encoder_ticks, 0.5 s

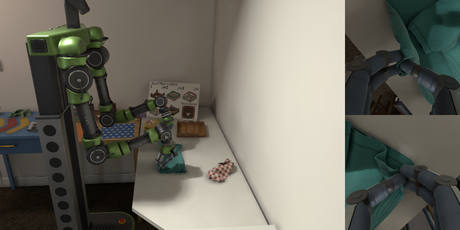R joints -18 0 104 17 -79 164, 441 -58 42, -25 0 -97, -76 -62 20, 0, tips 0 -5 140, 12 5 144, -12 7 144. L joints -3 -1 115 19 -91 157, 445 164 99, -24 0 -97, 81 -55 -20, 0, tips 0 5 140, 12 -7 143, -12 -8 144. Torso joints 641. Base. Camera 427 -1431 914, 5 92 -38, 100 -5 0
1840,2052,3226,2238,1145,3910,0,0,-5,140,12,5,144,-12,7,144,2014,2036,3355,2269,1008,3829,0,0,5,140,12,-7,143,-12,-8,144,641,0,0,2048

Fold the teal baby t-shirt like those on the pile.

1859,2111,3144,2263,1097,3917,0,0,12,131,12,-9,136,-12,-9,137,2020,2141,3194,2276,996,3823,0,0,-10,131,12,7,137,-12,6,137,641,0,0,2048
